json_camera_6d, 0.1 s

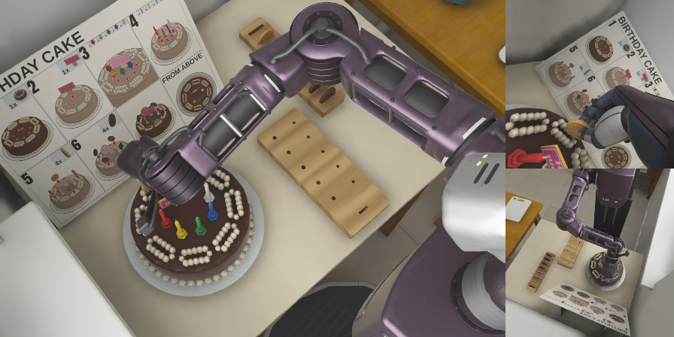R -175 13 905, 8 26 96, -82 -53 21, 3, tips 13 31 104, 20 46 105, 6 47 105, -8 36 48, -18 35 44. Base. Camera 991, -1 -40 -92
{"arm": {"position": [-0.175, 0.013, 0.905], "rotation": [-0.563, 0.808, -0.174, -0.823, -0.528, 0.208], "gripper": 0.003, "thumb": [0.013, 0.031, 0.104], "index": [0.020, 0.046, 0.105], "middle": [0.006, 0.047, 0.105], "ring": [-0.008, 0.036, 0.048], "little": [-0.018, 0.035, 0.044]}, "base": [0.000, 0.000, 0.000]}

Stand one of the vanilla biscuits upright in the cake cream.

{"arm": {"position": [-0.174, 0.015, 0.908], "rotation": [-0.571, 0.803, -0.172, -0.819, -0.545, 0.177], "gripper": 0.000, "thumb": [0.014, 0.038, 0.102], "index": [0.019, 0.044, 0.104], "middle": [0.005, 0.043, 0.103], "ring": [-0.008, 0.036, 0.048], "little": [-0.018, 0.034, 0.044]}, "base": [0.000, 0.000, 0.000]}
